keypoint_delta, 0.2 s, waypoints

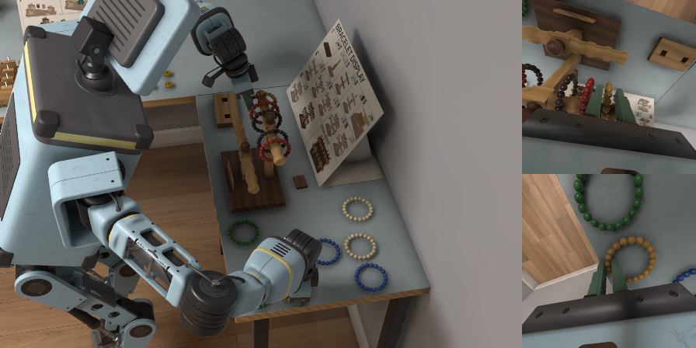R 106 1466 925, 0 100 0, -3 0 100, 11. L -16 1279 1433, 25 97 5, -20 0 98, 22. Base. Camera 1481, 1 74 67, 100 -1 0

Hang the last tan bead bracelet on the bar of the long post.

R498476503497500515498498505 L482485492501501496501500496 B500500500
